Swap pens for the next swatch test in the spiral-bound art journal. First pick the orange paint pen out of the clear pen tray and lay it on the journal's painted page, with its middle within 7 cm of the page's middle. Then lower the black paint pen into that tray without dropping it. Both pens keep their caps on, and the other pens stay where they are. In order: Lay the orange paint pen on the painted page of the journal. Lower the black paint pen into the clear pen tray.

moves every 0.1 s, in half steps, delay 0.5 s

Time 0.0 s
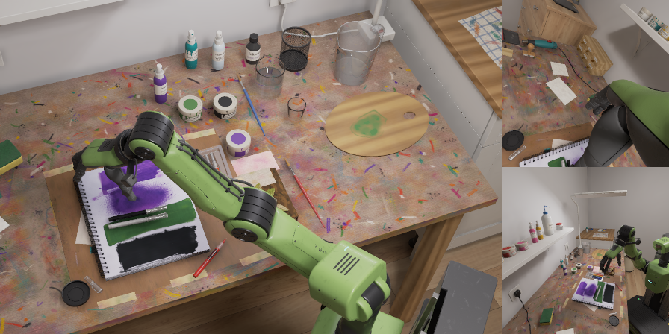C553 R445814473500600500408500540096t515488623i521606624m504606625r487607622e517819462

hold
Rm500498500
Ri498500500m500481499r500489501
Ri496500500m500456485r500458494
Ri495500500m502445462r502437467
Rm502459456r503449447
Ri498500500m502482469r502477457
Rr501496479
Rm500499494r500499493
Rm500500495r500500495
R500498500
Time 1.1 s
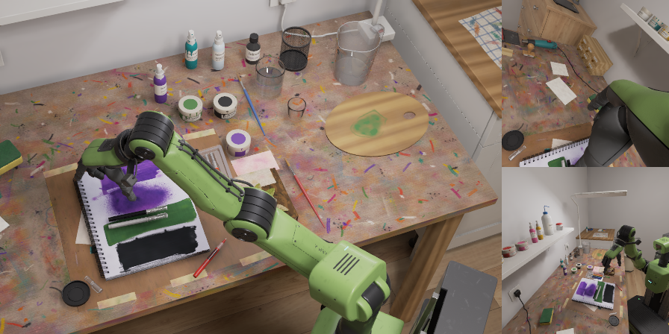C553 R445814473500600500408500540076t515488623i517605624m505553599r488550603e517819462

R500492500r500501498e500494500
R500484500e499486501
R500478500e499478501
R500472500e500470500
R500462500e501462499
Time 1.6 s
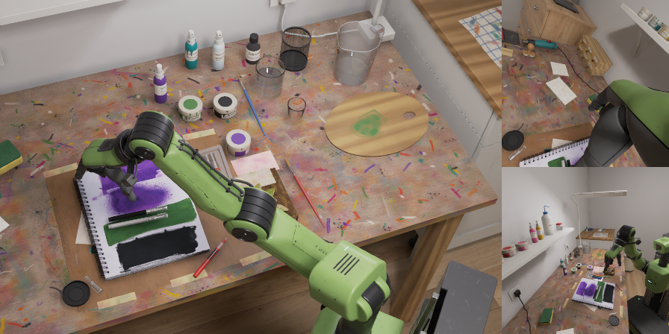C553 R445814473500600500408500540072t515488623i516605624m506544575r490539567e517819462

R500454500e503452497
R499448499e507446496
R499444499e511440494
R499444499e510442496
R500448500e504448499
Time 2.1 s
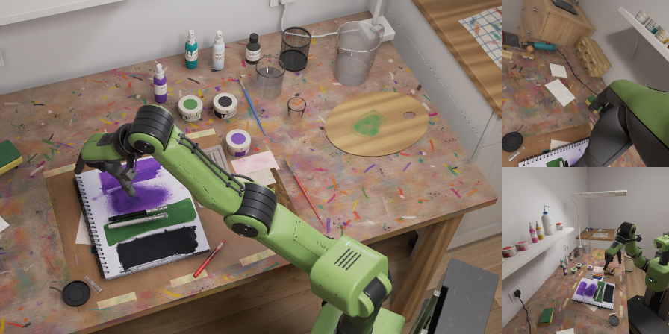C553 R445809473500600500408500540072t515488623i516605624m506544574r490540566e517815462

R497448500e501452499
R497448500e503450500
R497448500e501452499
R500450500e500452500
R499452501e500454500
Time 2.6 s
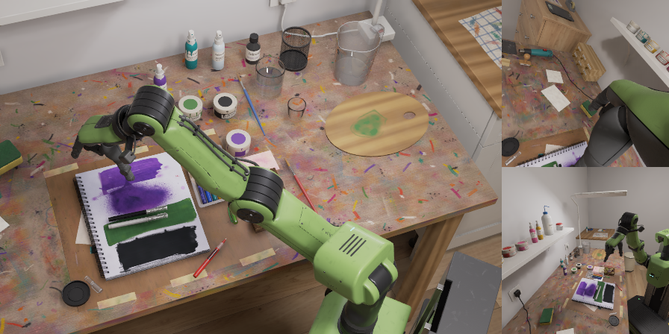C553 R445796473499600501409499540072t515488623i516605624m506544574r490540566e519801461

R497452500e500454500
R497450500e501452499
R499448499e501452499
R500448500e503450500
R500448500e503450500
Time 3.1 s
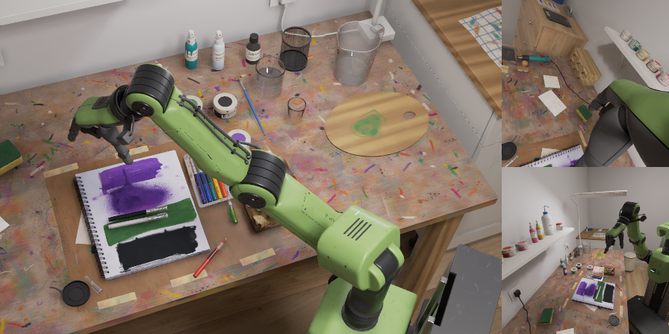C553 R445783473499600501408499540072t515488623i516605624m506544574r490540566e519789461

R497448500e503450500
R497448500e501450499
R497452500e499454501
R499452499e499454501
R497448500e501450499
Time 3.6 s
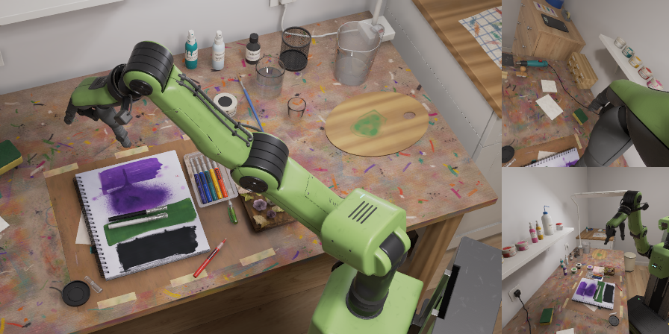C553 R445770473499600501408499540072t515488623i516605624m506544574r490540566e519776461

R500448500e504450499
R500448500e500452500
R499450501e500452500
R497452500e500454500
R497452500e500454500
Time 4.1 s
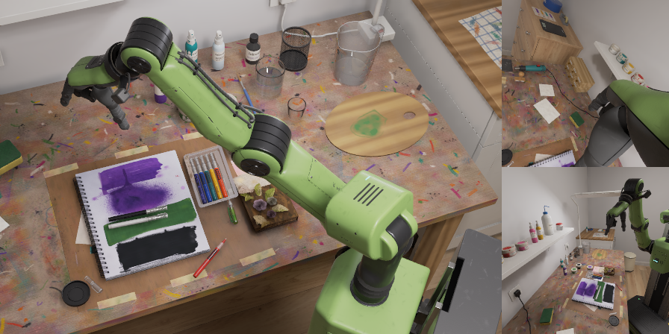C553 R445758473499600501408499540072t515488623i516605624m506544574r490540566e518764461

R499448499e501452499
R499450499e500452500
R500448500e501452499
R497450500e500452500
R499450501e500452500
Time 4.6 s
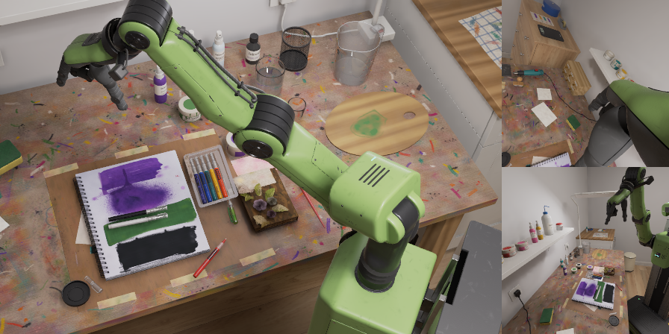C553 R445746473499600501408499540072t515488623i516605624m506544574r490540566e519751461

R497454500e496456501
R497462500e490466504
R497470500e489474506
R500478500e494482503
R501484499e500486500
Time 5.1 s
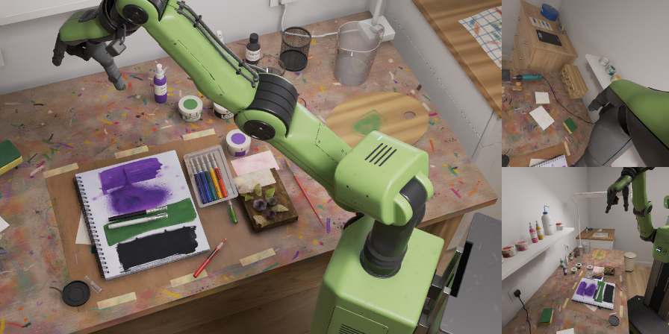C553 R445733473499600501408499540072t515488623i516605624m506544574r490540566e519739461

hold
hold
hold
hold
R501520513499500493500t500506502i500494502
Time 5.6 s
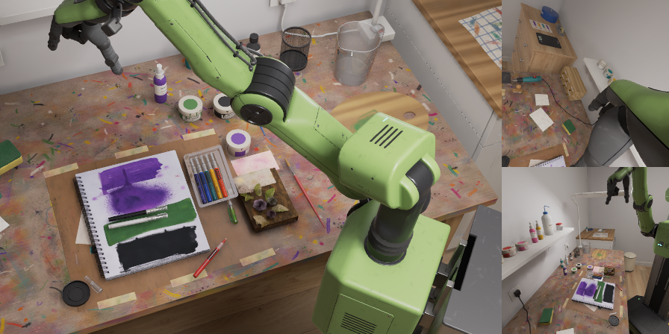C553 R445725473500600500408500540072t515488623i516605624m506544574r490540566e517730462

R503542528496500484500t500512501i500489501
R500576551492500474500i500488501
R498600569489500466500t500511499i500489496
R496612576488500467500t500509495i500488489
R496612576486502472500t500511489i500487483
R496612574488504476500t501511484i501489487
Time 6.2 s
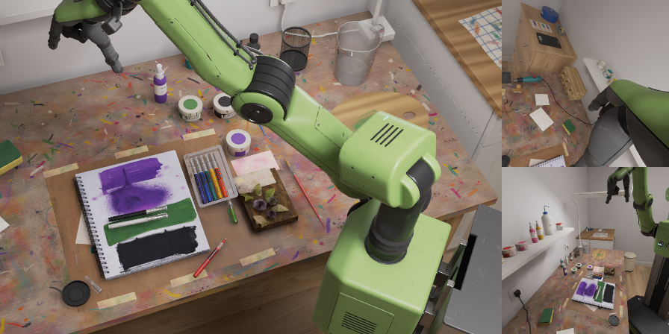C553 R445725473502600500408502540070t515489623i516604624m506544574r490540566e517730463

R498612575487506479500t501510487i501490493
R501612575487506481500t501512492i501492498e485558551
R502612574489508486500t499504497i500498498
R505614571489510486500t500511497i501492497m500500498r500500498
R509614569490512487500t500502500i500498500m501500500r500500501
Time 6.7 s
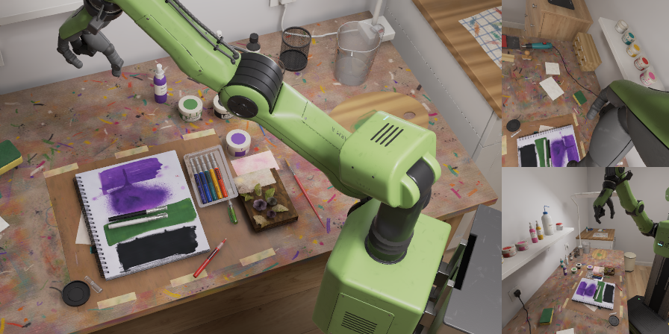C553 R446749489526596490412528539039t515508620i516581615m506544574r490540566e512739473

R513612568492512489500i500499501m500500501r500500501
R518614567494514491500t501498501r500500501
R522614565497514491500t501505498i501494498m500500499r500500498
R526616564497516491500t500501500i500501500m500500499r500500499
R532612561500516492500m500500501r500500501
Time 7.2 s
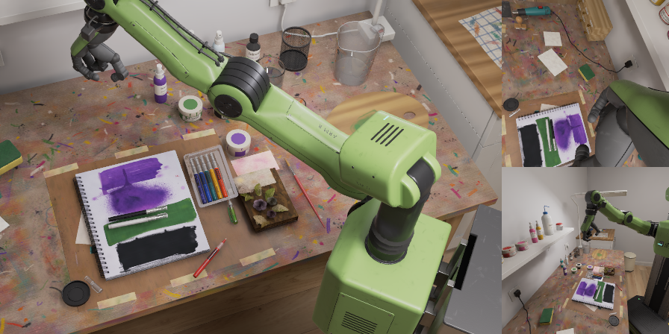C553 R446778508540589478421546540020t516522606i517570606m506544574r490540565e508755486

R539614557503518494500m500500501r500500501
R545614554506520494500
R549612553509520494500
R556610549510520496500
R565608543513522496500
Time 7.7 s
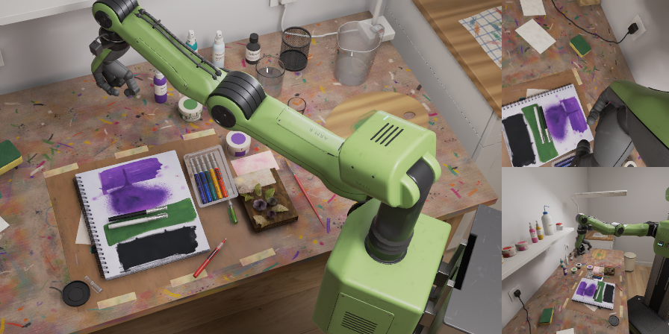C553 R451808525545583468431555547013t517527605i518566606m506544573r490540565e508776497

R573606537517524497500
R579602532520526500500
R585598526524528502500
R587596523530530507500
R582590521534528514500
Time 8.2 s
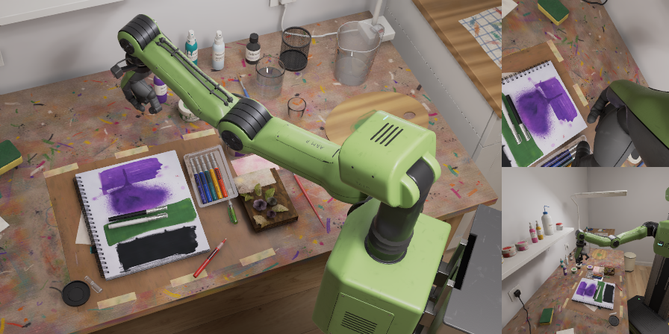C553 R463836539543583465443555561017t517525606i517570607m506544574r490540566e515804504

R572580519537526523500
R561570516535522530500
R551562515534516534500
R537546509525510531500
R524532504517506523500
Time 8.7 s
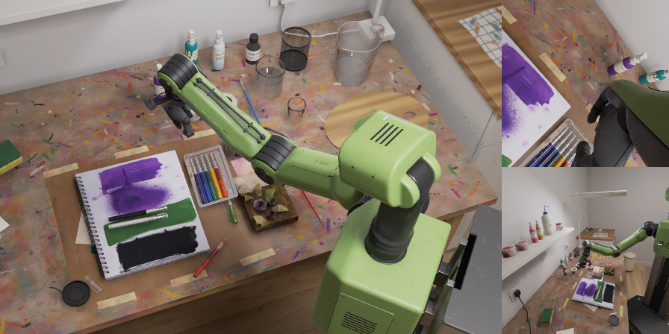C553 R482863547534590472460541582017t517525607i517570607m506544574r490540566e535835506

R511516503508502511500
hold
hold
R500500500500500500500
hold
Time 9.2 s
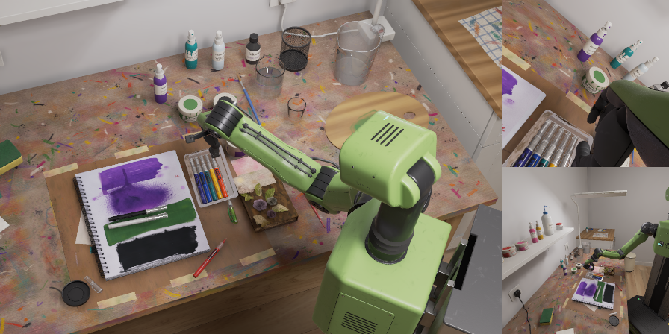C553 R496880552507600497470505595017t517525607i517570607m506544574r490540566e566854503

R499506499
R499514499499500501500
R500522497
R500524497500500503500
R499522499500500503500
R499520499
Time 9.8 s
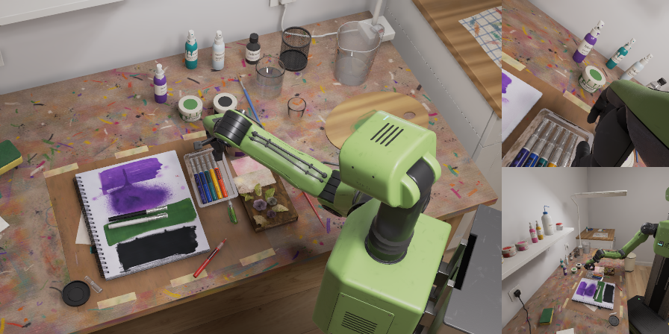C553 R497883553501600500470500596017t517525607i517570607m506544574r490540566e571855502

R500516500499500501500
R500514500
R500510500
R499508499
hold
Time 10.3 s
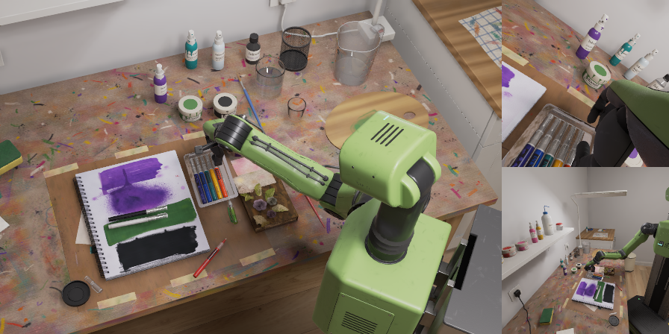C553 R497887553500600499470500595017t517525607i517570607m506544574r490540566e572856501

hold
hold
Rt501505500i501496501
hold
Ri500495500
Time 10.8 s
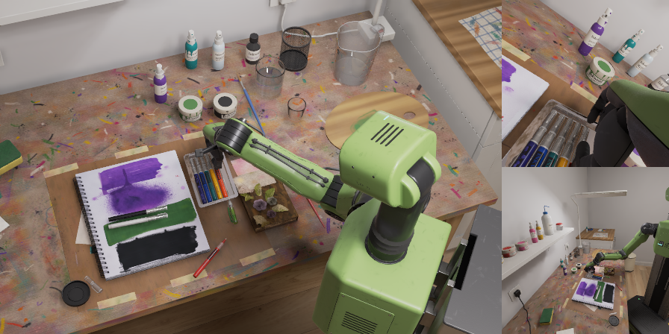C553 R497891553499600499470501595017t517525607i517570607m506544574r490540566e572856500

Ri500495500
Ri500495500
Rt500501500i501495500
Rt500503500i501495500
Rt500501500i500499500
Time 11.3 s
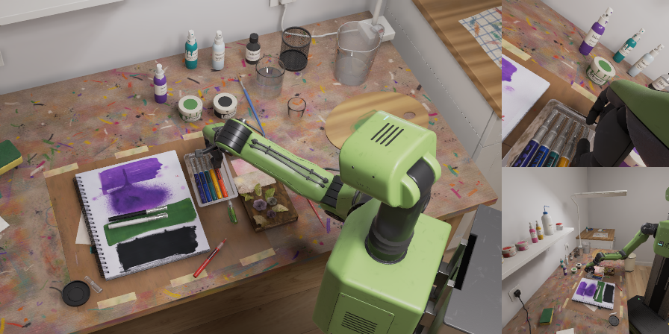C553 R497891552499600499470501595011t518529606i518567608m506544574r490540566e572857500

Rt500502498i500497498m500500499r500500499
Rt500503498i500496497m500500497r500500497
Rt500503498
Rt500504498i501494498m500500497r500500497
Rm500500497r500500497
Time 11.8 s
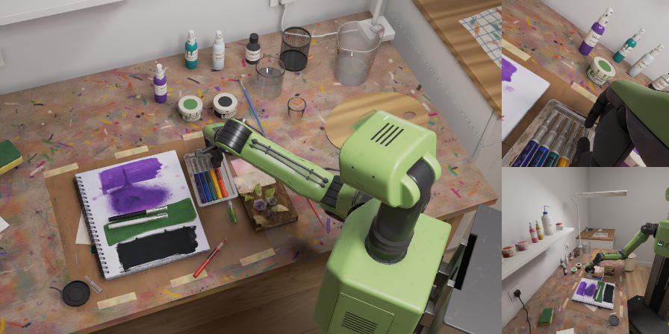C553 R497891553499600499470501595007t518530607i518561609m506543574r490540566e572857500

Rm500500497
Rm500500497r500500497
R500496500
R499490499m500500497r500501498
R497476500503496497500
R496458499504494496500
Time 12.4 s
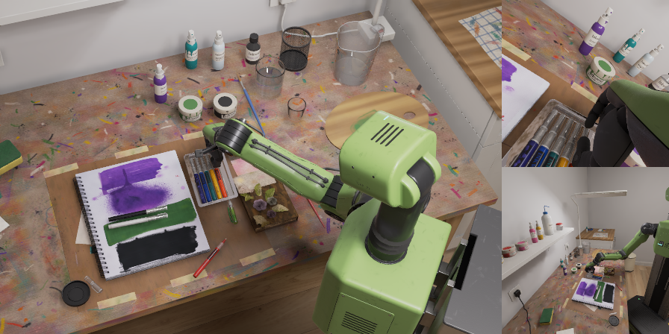C553 R497891552499600499470501595007t518531607i518561609m506544570r490540562e572857500

R490438496506488494500m500501499r500501499
R480420491507482493500
R463420483507474493500
R444432471506466494500
R427454463503464497500
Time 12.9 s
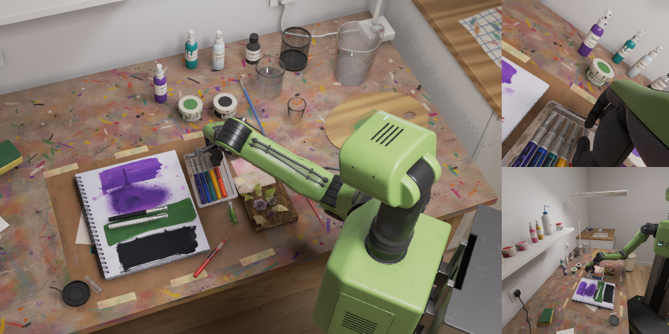C553 R497889552500600499469501595007t518531607i518561609m506544566r490541559e572856500

R416472460501462501500
R411486458501464501500
R410494457501464501500
R411500455501464501500
R413508457503462500500
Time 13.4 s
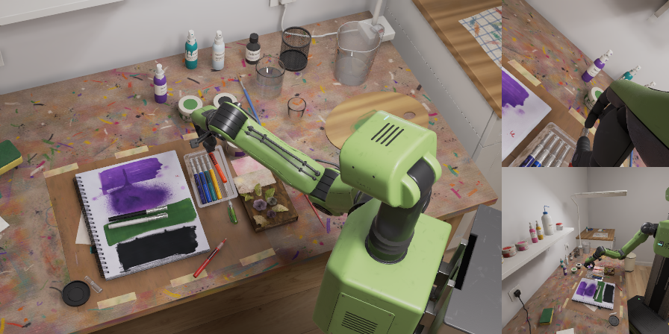C553 R490871549504600506452497588007t518531607i518561609m506545565r490542558e564854502

R420518461506464497500
R430528465507464496500
R439538470507466493500
R449548474510466490500
R462552478510470490500
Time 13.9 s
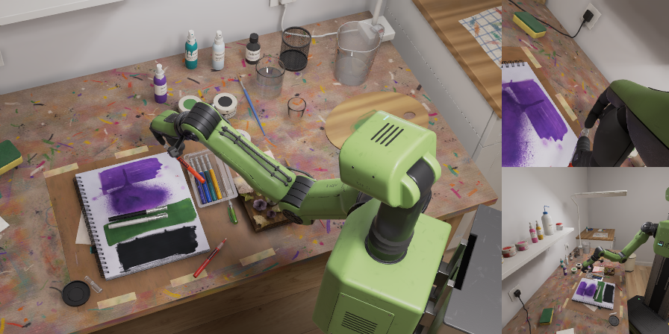C553 R468867539502600508427496568007t518531607i518561609m506545565r490542558e546852494

R476544484507478493500
R487528490504488496500
R496512496
R499502499500498500500
hold
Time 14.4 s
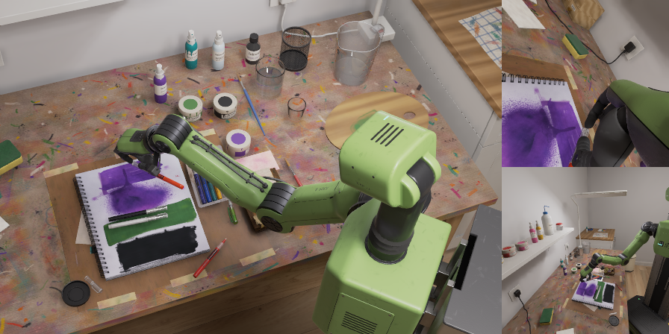C553 R451875531504599515409498541007t518531607i518561609m506545565r490542558e535849487

R500500500500500500500
R500502500
R499508501
R497514503
R497518503
R497520500
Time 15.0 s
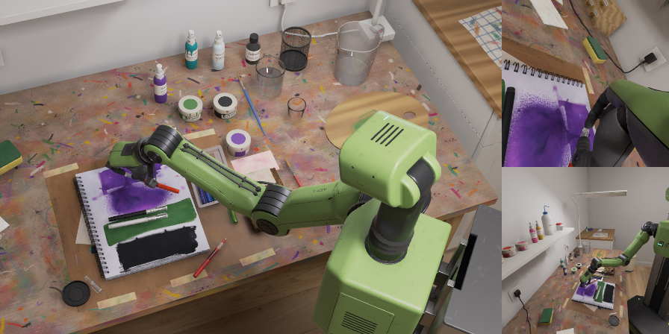C553 R447882529506598519405500531007t518531607i518561609m506545565r490542558e533849485

R500522500
R501518499
R500514500
R500512500
R499510499
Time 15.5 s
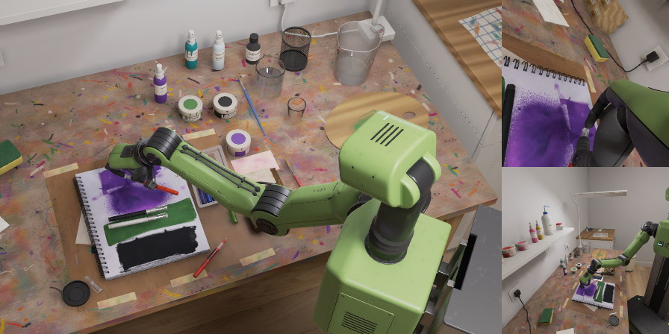C553 R447885530506598519405500531007t518531607i518561609m506545565r490542558e533848485

hold
hold
hold
hold
Rt500502499i501497498
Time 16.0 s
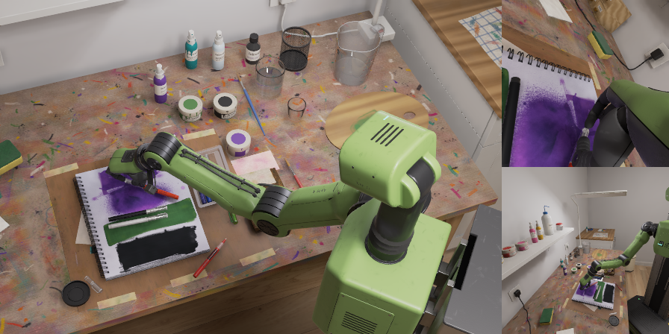C553 R447889530506598519405500531007t518531607i518561609m506545565r490542558e533849484

Rt500501500i500499500
Rt500498500i500502500
Rt500496501i500503500
Rt500496500i500504500
R500500500
hold
Rt499501500i499502500m500499503r500499502
